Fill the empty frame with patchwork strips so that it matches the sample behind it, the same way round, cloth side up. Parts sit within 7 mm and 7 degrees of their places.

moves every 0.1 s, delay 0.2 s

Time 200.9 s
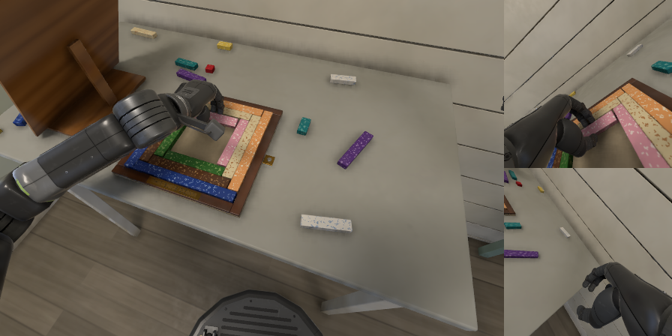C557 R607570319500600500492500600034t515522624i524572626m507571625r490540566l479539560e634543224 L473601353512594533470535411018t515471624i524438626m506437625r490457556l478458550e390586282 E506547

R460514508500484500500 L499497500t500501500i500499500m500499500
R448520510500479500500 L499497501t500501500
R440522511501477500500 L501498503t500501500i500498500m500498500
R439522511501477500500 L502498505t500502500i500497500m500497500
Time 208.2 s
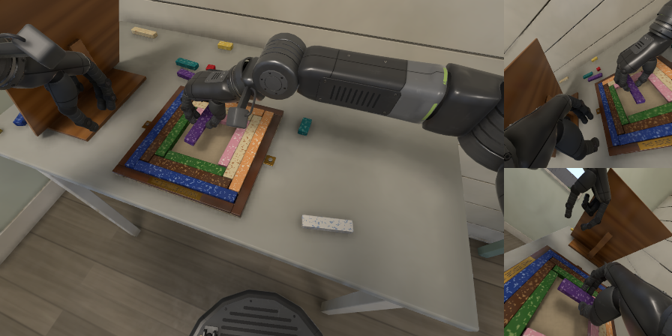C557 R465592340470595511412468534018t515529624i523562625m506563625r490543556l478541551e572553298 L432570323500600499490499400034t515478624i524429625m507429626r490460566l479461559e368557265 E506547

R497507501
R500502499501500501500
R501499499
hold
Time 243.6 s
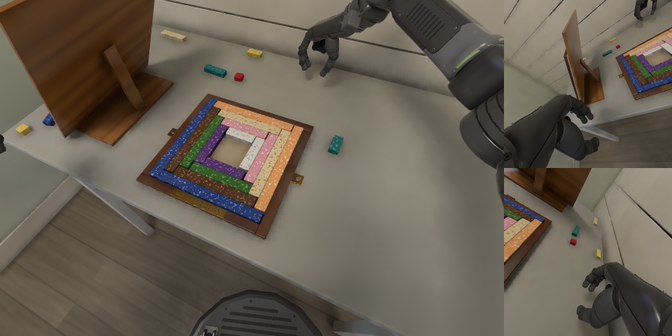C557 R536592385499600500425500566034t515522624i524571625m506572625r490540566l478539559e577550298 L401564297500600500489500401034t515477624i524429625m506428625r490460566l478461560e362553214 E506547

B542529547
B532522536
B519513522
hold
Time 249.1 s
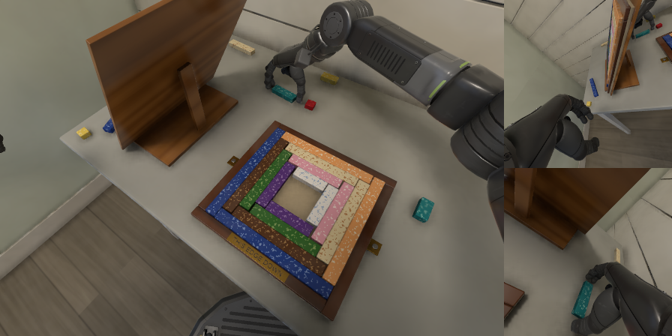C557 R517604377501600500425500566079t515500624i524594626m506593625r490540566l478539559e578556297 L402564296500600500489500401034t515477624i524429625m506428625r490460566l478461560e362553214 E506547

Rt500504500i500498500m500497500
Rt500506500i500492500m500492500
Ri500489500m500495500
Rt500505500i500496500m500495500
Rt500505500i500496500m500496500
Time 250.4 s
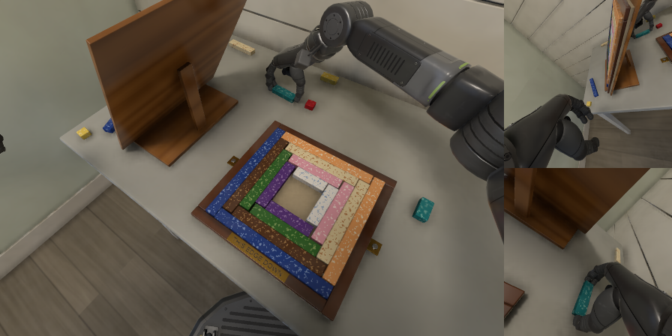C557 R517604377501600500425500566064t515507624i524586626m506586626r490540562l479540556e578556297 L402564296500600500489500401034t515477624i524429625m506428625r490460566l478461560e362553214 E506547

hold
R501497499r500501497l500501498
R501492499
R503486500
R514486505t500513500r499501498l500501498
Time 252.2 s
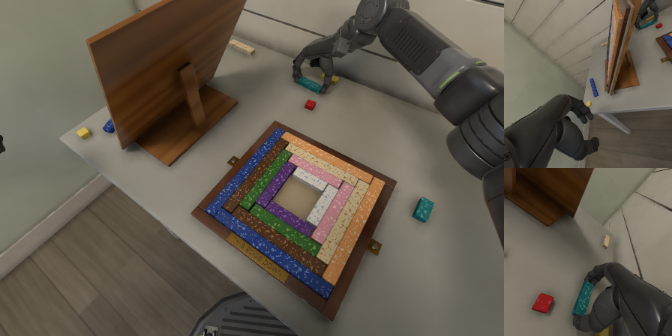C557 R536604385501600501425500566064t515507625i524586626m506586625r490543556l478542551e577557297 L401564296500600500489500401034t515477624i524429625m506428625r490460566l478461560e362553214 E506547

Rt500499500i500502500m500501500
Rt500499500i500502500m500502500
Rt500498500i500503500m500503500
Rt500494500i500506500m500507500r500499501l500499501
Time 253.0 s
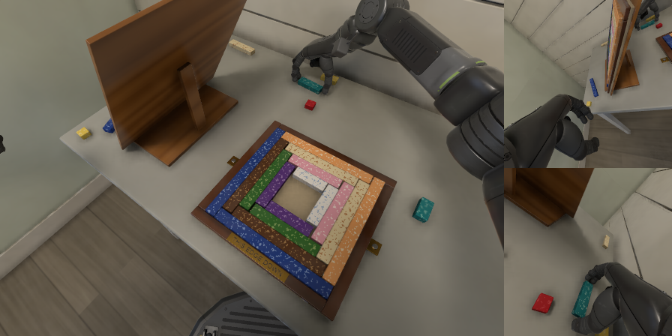C557 R536604385501600501425500566078t515500625i524593626m506594626r490542557l478541553e577557297 L402564296500600500489500401034t515477624i524429625m506428625r490460566l478461560e362553214 E506547

Rr500499505l500500503
Rl500500502
R501498499l500500502
R501495499500501500500
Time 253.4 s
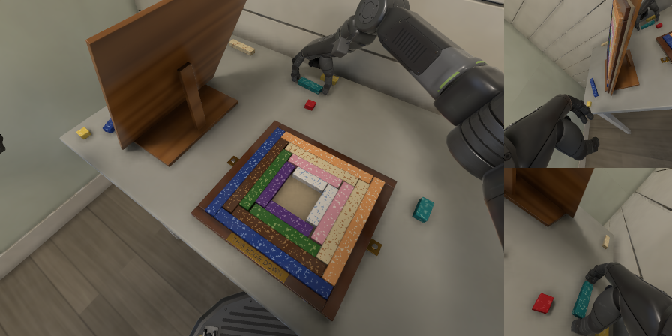C557 R536604385501600501425500566079t515500625i524593626m506594626r490540564l478540558e577557297 L402564296500600500489500401034t515477624i524429625m506428625r490460566l478461560e362553214 E506547

R501487499500504500500r500500501
R500481499500508500500
R501482499500516500500e513487496
R501487499500525500500e516486495
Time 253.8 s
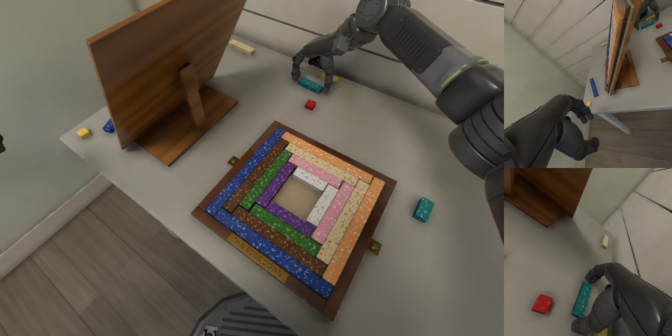C557 R535601385501600500427500568079t515500625i524593626m506594626r490540566l478539559e579554297 L402564296500600500489500401034t515477624i524429625m506428625r490460566l478461560e362553214 E506547

R501491499501530501500e515486495
R500493499501531501500
R501493499500531501500
R500494499500531500500
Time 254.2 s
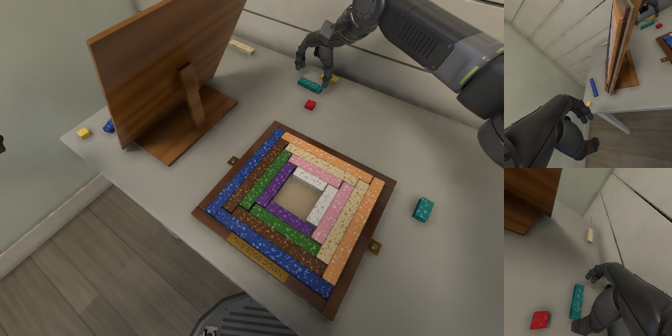C557 R535596385501600501455500589079t515500625i524593626m506594626r490540566l478539560e584549295 L402565297500600500489500401034t515477624i524429625m506428625r490460566l478461560e362553214 E506547

R500494499500532500500
R500494499500532500500
R501494499500532501500
R500494500500531501500e479490506
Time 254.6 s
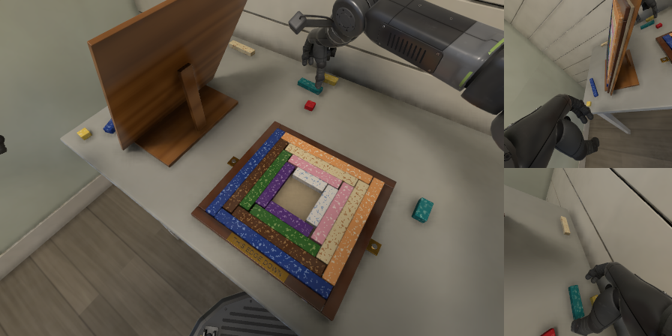C557 R536594385501600500498500600079t515500625i524593626m506594626r490540566l478539560e581545296 L401565297500600500489500401034t515477624i524429625m506428625r490460566l478461560e362553214 E506547

R501494500500530500500
R501494499500530499500
R501494499500526500500
R501495499500522500500
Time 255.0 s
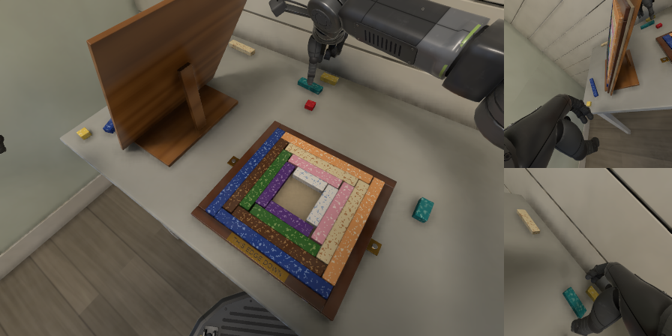C557 R536592385500600500540500592079t515500625i524593626m506594626r490540566l478539560e572542299 L402564297500600500489500401034t515477624i524429625m506428625r490460566l478461560e362553214 E506547

R501497499500515500500
R500498498500510500500
hold
hold
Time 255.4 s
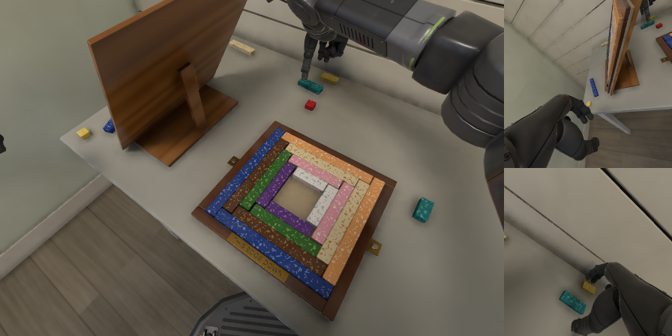C557 R536591385500600500564500577079t515500625i524593626m506594626r490540566l478539560e565542300 L402564297500600500489500401034t515477624i524429625m506428625r490460566l478461560e362553214 E506547

hold
Rt500505500i499496500m500495500
Rt500510500i499490500m500489500
Rt500511500i500489500m500488500
Rt500511500i500490500m500488500
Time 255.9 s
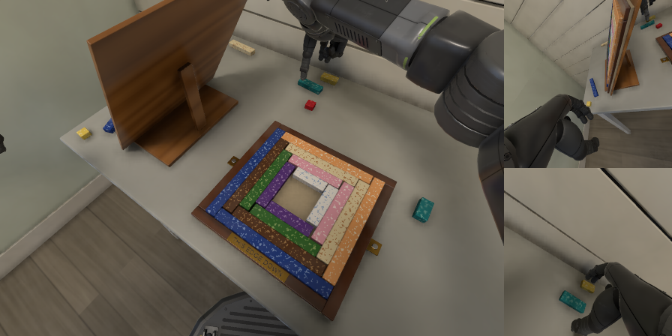C557 R536591385500600500566500575075t515502625i524591626m506592626r490540566l478539560e564542300 L402564297500600500489500401034t515477624i524429625m506428625r490460566l478461560e362553214 E506547

Rt500510500i500489500m500488500
Rt500510500i500490500m500494500
Rt500508500i500495500m500494500
Rt500503500i500497500
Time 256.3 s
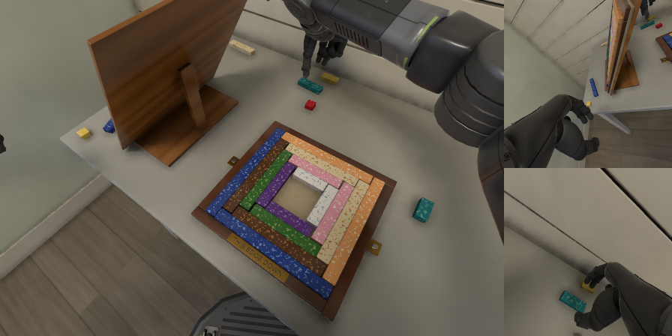C557 R536591385500600500566500575046t515515625i524577626m506576626r490540566l478539560e564542300 L402564297500600500489500401034t515477624i524429625m506428625r490460566l478461560e362553214 E506547

Rt500499500i500498500m500498500
Rt500504499i500496499m500496499r500500499l501500499
Rt500501500i500499500m500500499r500501500l501500500
Ri500501500
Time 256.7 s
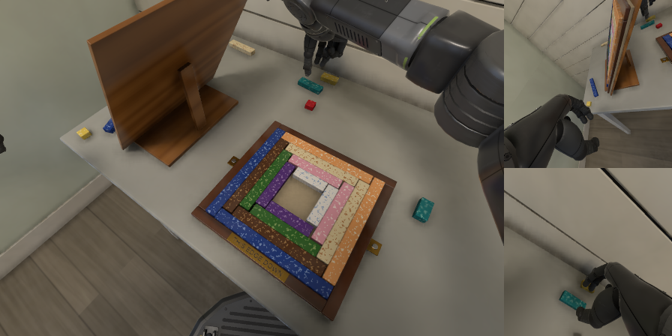C557 R536591385500600500566500575038t515520625i524572626m506573626r490540566l478539560e564542300 L402564297500600500489500401034t515477624i524429625m506428625r490460566l478461560e362553214 E506547

Rm500502500
hold
hold
Rr500499500
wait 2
R501502499
R501509500
R502518500
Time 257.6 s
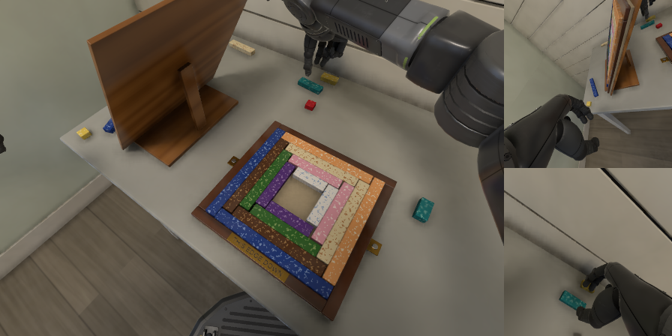C557 R536591385500600500566500575037t515521625i524572626m506573625r490540566l479539560e564542300 L402564297500600500489500401034t515477624i524429625m506428625r490460566l478461560e362553214 E506547

R502524499
R502524499500499500500
R501517499
R501509499e499502500
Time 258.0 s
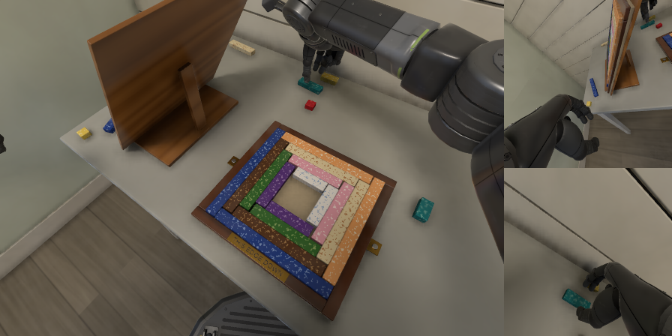C557 R536600385500600500566500575037t515521625i524572626m506573625r490540566l479539560e564547300 L402564297500600500489500401034t515477624i524429625m506428625r490460566l478461560e362553214 E506547

hold
hold
hold
hold
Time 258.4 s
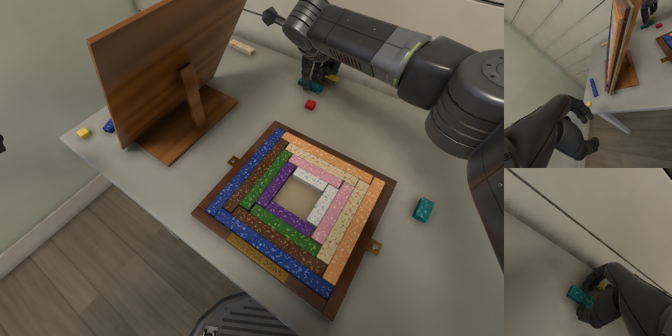C557 R536603385500600500565500576037t515521625i524572626m506573625r490540566l479539560e564547300 L402564296500600500489500401034t515477624i524429625m506428625r490460566l478461560e362553214 E506547

R501500498t500507500i500494500m500495501
R501501498t500512500i500488500m500489501
Rm500488500
Rt500505499i500497499m500497499r500500499
R500499499t501509497i499496498m500498498r500500498l500500498
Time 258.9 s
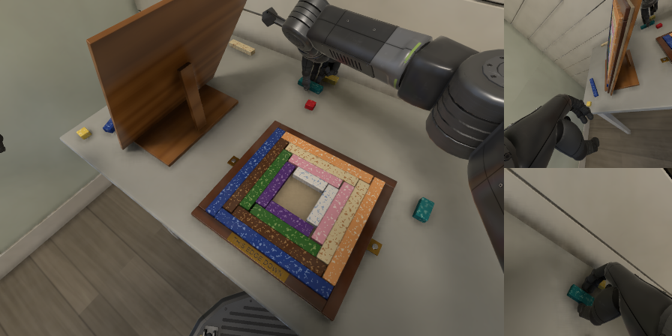C557 R536603385500600500565500576020t515529625i524564626m506564626r490540566l479539560e565547300 L402564296500600500489500401034t515477624i524429625m506428625r490460566l478461560e362553214 E506547

Rt501513496i499495498m500497497r500500497
Rt501511497r500500497l500500497
R501497499m499495498r500500497
R501487499r500500497l501500498
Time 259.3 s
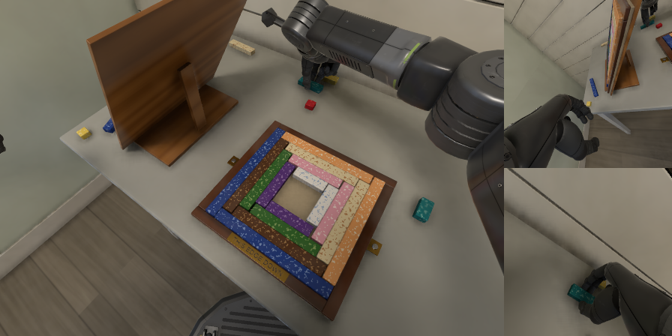C557 R536603385500600500565500576018t515531624i524564625m507565625r490540563l479539557e565547300 L402564296500600500489500401034t515477624i524429625m506428625r490460566l478461560e362553214 E506547

R501476497501499500500r500500497l501501498
R499469487502490499500r500500497l501501498
R498469476503480498500
R498480466505473497500i499494498m500496499r500501497l500500498e553484484
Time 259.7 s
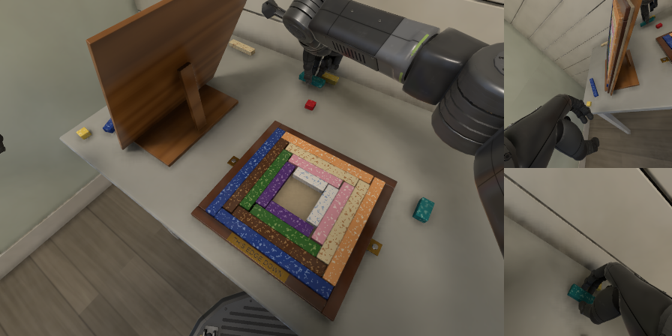C557 R536596383501600501561498579018t515531624i524564625m506564625r491540560l479540555e569543299 L402564296500600500489500401034t515477624i524429625m506428625r490460566l478461560e362553214 E506547

R497492461506469497500
R496499457506467498500
R494500455506467499500r499501499l500501498
R492500450506467500500e546502472
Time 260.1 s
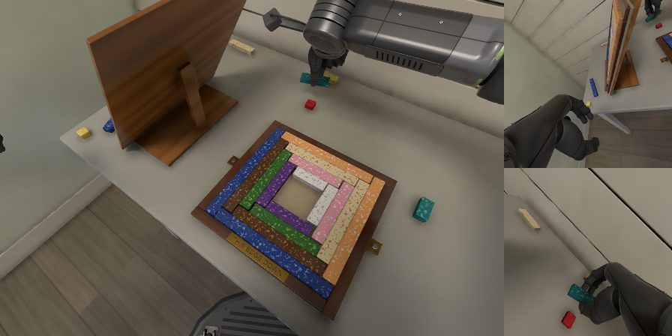C557 R534590369503599510525489596018t515531624i524564625m506564625r491540558l479540553e590539292 L402564296500600500489500401034t515477624i524429625m506428625r490460566l478461560e362553214 E506547

R489501446506468500500e541502471
R487500441506468501500r500501499l500501499e537503470
R484500438506467502500e534506469
R483501436505468503500e530507470
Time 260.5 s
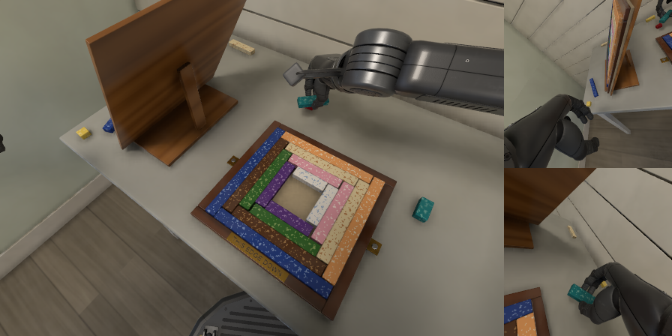C557 R529591349497598520480480596018t515531624i524564625m506564625r490541557l478541551e607541280 L401564297500600500489500401034t515477624i524429625m506428625r490460566l478461560e362553214 E506547

R482501436505470503500r500502499e525506472
R482501437504472503500e521505475
R481501438503472504500e518505477
R483504445503475504500e514506481
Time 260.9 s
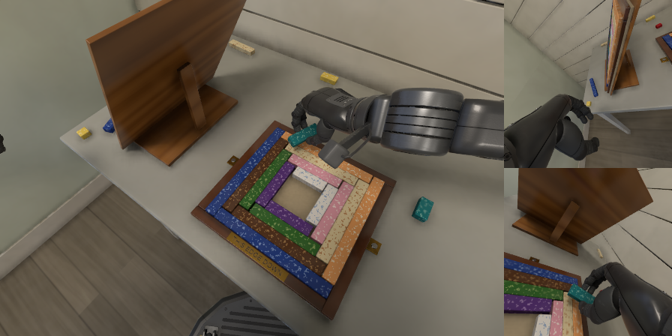C557 R521591323484596524444472577018t515531624i524564625m506564625r490543556l478542551e618543269 L401564297500600500489500401034t515477624i524429625m506428625r490460566l478461560e362553214 E506547

R486507455502480504500
R492510471501487503500
R496512483500492502500
R499508493
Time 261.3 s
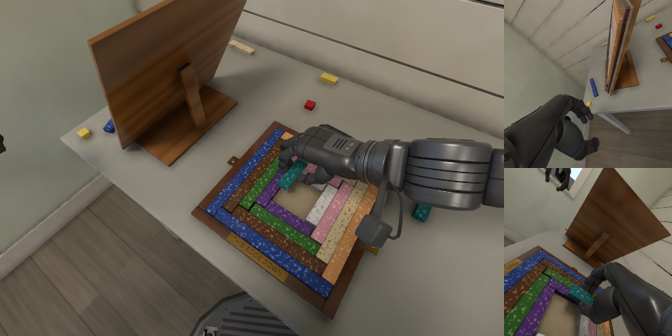C557 R515593305474594521426466558018t515531624i524564625m506564625r490543555l478542551e622546263 L401564297500600500489500401034t515477624i524429625m506428625r490460566l478461560e362553215 E506547

hold
R500500500
hold
hold
hold
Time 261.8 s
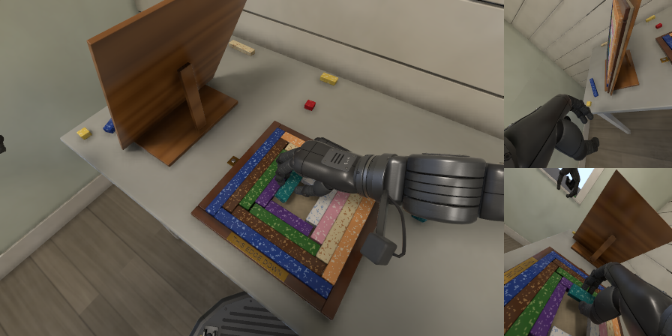C557 R514596303472594520424466555018t515531624i524564625m506564625r490543555l478542551e623548263 L401564297500600500489500401034t515477624i524429625m506428625r490460566l478461560e362553214 E506547

R501500500
R501500501
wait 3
R501503499
R502506499
R502509499
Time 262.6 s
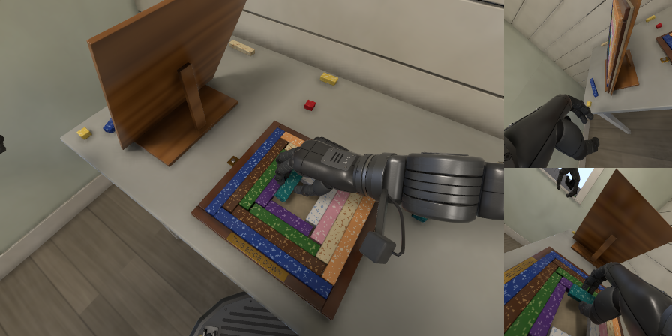C557 R514596304472594520424466555018t515531624i524564625m506564625r490543555l478542551e623548263 L401564297500600500489500401034t515477624i524429625m506428625r490460566l478461560e362553214 E506547

R501510500
R501510499
R501507500
R501503500
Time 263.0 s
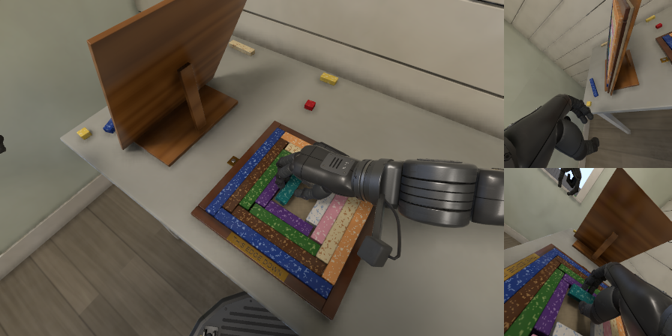C557 R515600303472594520424466555018t515531624i524564625m506564625r490543555l478542551e623551263 L401564297500600500489500401034t515477624i524429625m506428625r490460566l478461560e362553214 E506547

hold
hold
Rt500505499i500497500m500498500
R500498500t499500500i500499500m500499500
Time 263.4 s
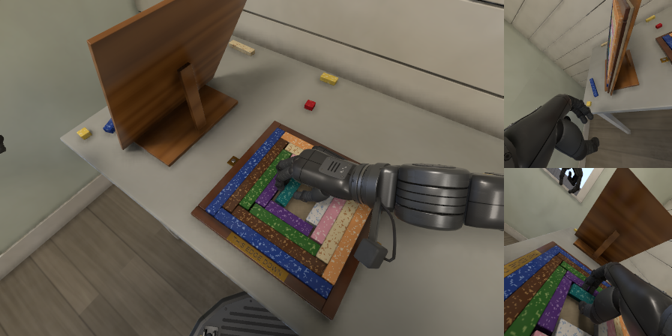C557 R515601303472594520424466556018t515531624i524564625m506564625r490543555l478542551e623552262 L401564297500600500489500401034t515477624i524429625m506428625r490460566l478461560e362553214 E506547

Rt500499500i500501500m500501500
R500498500t500498500i500502500m500502500
R498498502t501498500i500503500m500503500
R495498504t500498500i500503500m500503500
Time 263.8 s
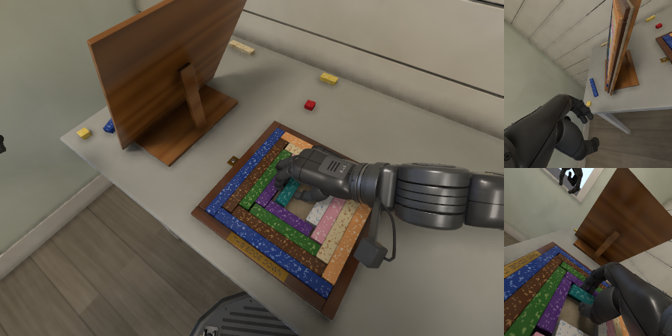C557 R515601303472594520424466556022t514529624i524565625m506566625r490543555l478542551e623552263 L401564297500600500489500401034t515477624i524429625m506428625r490460566l478461560e362553214 E506547

R493499506t500495500i500505500m500504500r500498504l500498503
R494499505t500495500
R496499503m500503500r500498507l501498506
R499499501500500500500t501498500r500500504l500500504
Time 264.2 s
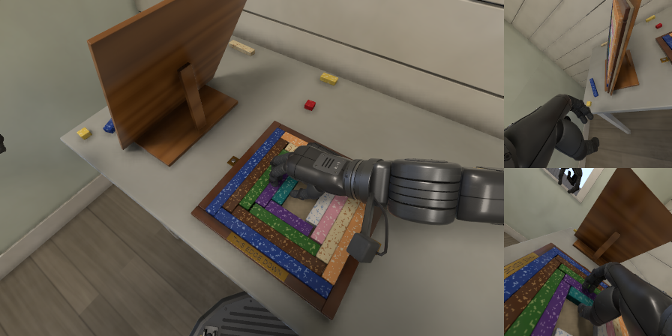C557 R512601305472594520424466555031t514524624i524570625m506570625r490542558l478540553e620552266 L401564297500600500489500401034t515477624i524429625m506428625r490460566l478461560e362553214 E506547

R502499499r500500504l500500503
R503497499l500500502
R503489498r500500502
R504481499t500501500r500500502l500500502
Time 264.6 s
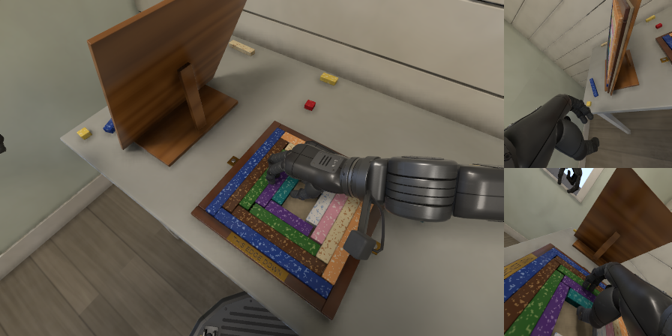C557 R512600305472594520424466555035t515521624i524571626m506572625r490541563l478540557e620551266 L401564297500600500489500401034t515477624i524429625m506428625r490460566l478461560e362553214 E506547

R513475498499500498500e507472489
R525474496498500496500r500499501e513465477
R541481494496500495500r500499501l501499501
R553491492495501493500
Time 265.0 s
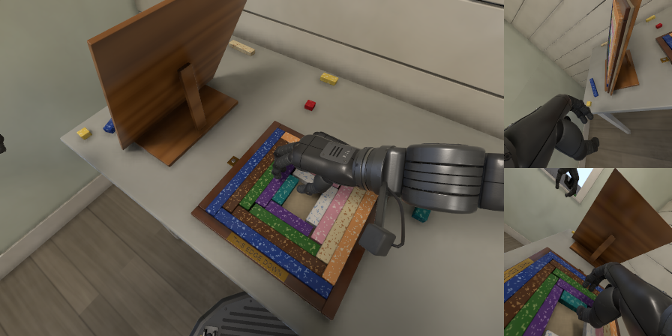C557 R517591304475595519423469556034t515522624i524571626m506572625r490541565l478540559e624542261 L401565297500600500489500401034t515477624i524429625m506428625r490460566l478461560e362553214 E506547

R560496492494501493500
R560497491494500492500
R559498492494500492500
R559498491493500492500
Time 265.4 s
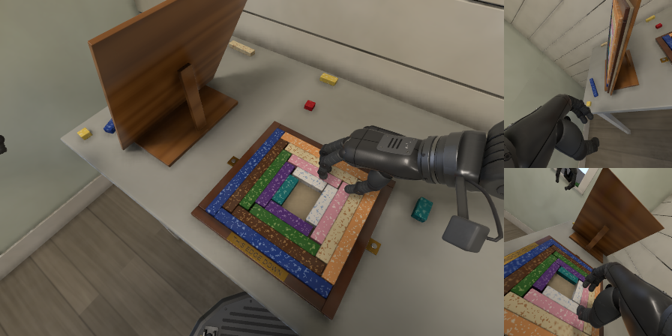C557 R540589301484598513422480559034t515522624i524571626m506572625r490540566l479539560e632539239 L401565297500600500489500401034t515477624i524429625m506428625r490460566l478461560e362553215 E506547

R559498491493500492500
R556498492494500492500
R550501493495500493500
R541503494495501494500
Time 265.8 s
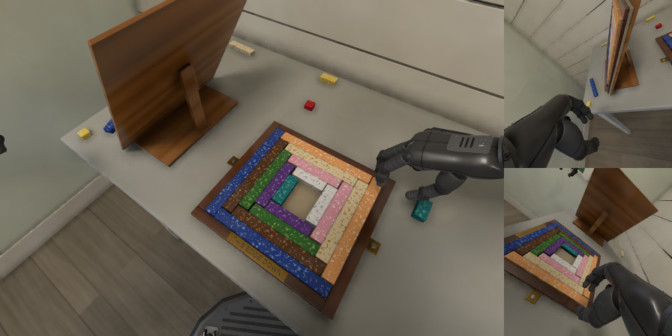C557 R564588297494600505420493560034t515522624i524571626m506572625r490540566l479539560e635545222 L401565297500600500489500401034t515477624i524429625m506428625r490460566l478461560e362553215 E506547

R528506496
R516507499498500497500
R507506500
hold
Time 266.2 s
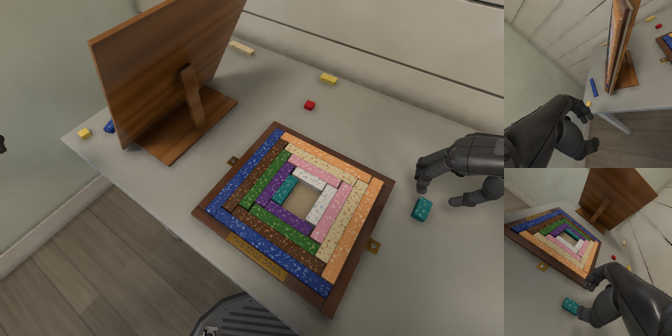C557 R576590295500600500420499561034t515522624i524571626m506572625r490540566l479539560e635547215 L401564297500600500489500401034t515477624i524429625m506428625r490460566l478461560e362553215 E506547

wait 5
R500500501
hold
hold
hold
R500507501t500499500i500501500m500501500
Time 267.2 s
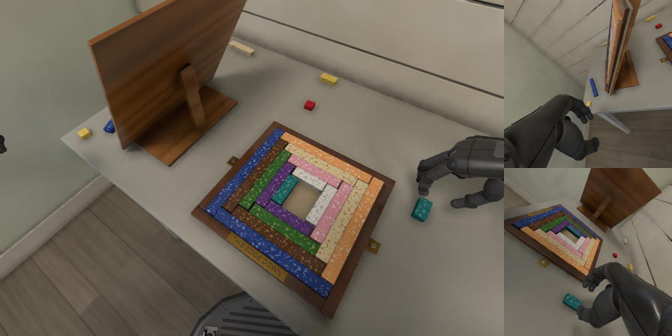C557 R576591295501600500420500560034t515522624i524571626m506572625r490540566l479539560e635547216 L401565297500600500489500401034t515477624i524429625m506428625r490460566l478461560e362553215 E506547

R500515501
R500523500
R500526500i500501500
R501523500
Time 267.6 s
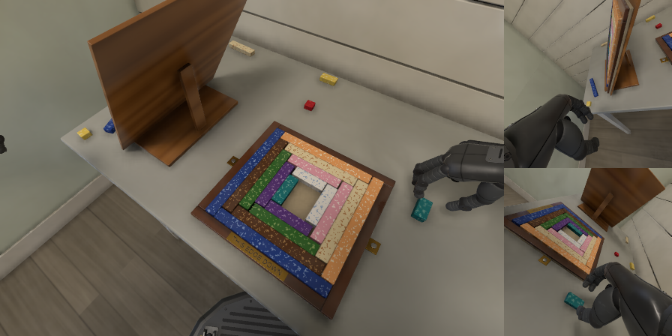C557 R576596295500600500420500560036t515522624i524572626m506573625r490540566l479539560e635547216 L401565297500600500489500401034t515477624i524429625m506428625r490460566l478461560e362553215 E506547

R501515500
hold
R500501500
hold
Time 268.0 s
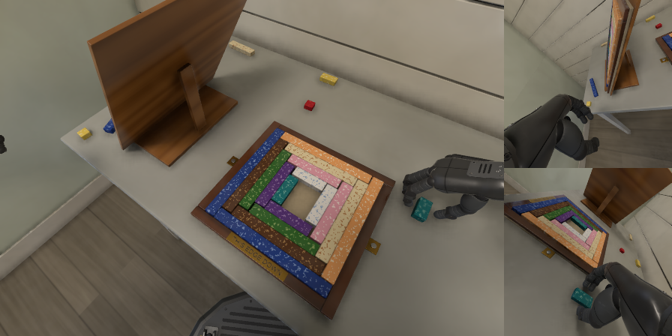C557 R577603295500600500420500560036t515522624i524572626m506573626r490540566l479539560e635548216 L401565297500600500489500401034t515477624i524429625m506428625r490460566l478461560e362553215 E506547

hold
R500501501500501501500t500506500i500494500m500494500
R500502501t500511500i500488500m500488500
Rt500504499i500498499m500498499
Rt500508498i499496499m500496498r500500498l500501498
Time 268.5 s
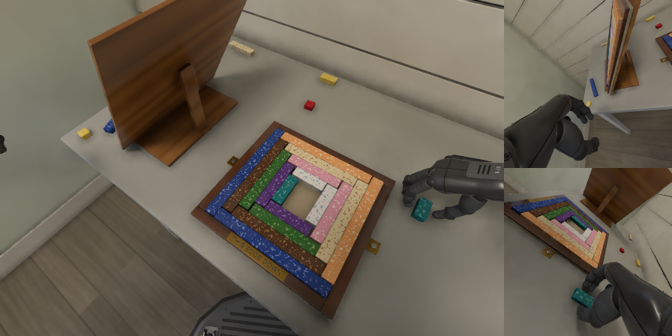C557 R577604295500600500421500561026t515526625i524567626m506567626r490540566l479539560e635548215 L401565297500600500489500401034t515477624i524429625m506428625r490460566l478461560e362553215 E506547

Rt500500499i500498500m500498500r499500500l500501500
Rt500504500i500494500m500495500r500500499l500500499
Rt501508499i499493499m500494499r500500498l500500498
R500498500t501512497m500495498r500500497
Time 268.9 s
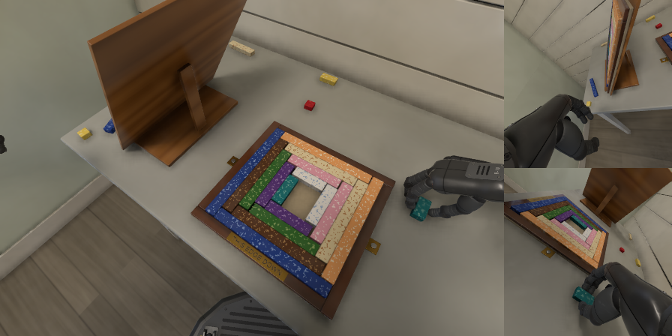C557 R577604295500600500421500561020t515529624i524564626m506564625r490540565l479540559e635548215 L401565297500600500489500401034t515477624i524429625m506428625r490460566l478461560e362553215 E506547

R500490500r500500497l501501497
R500479501500501500500i500494498m500495498r500500497
R498471503499509499500t501511497m500494498r500500497l501501498
R495469505497517497500l500500498
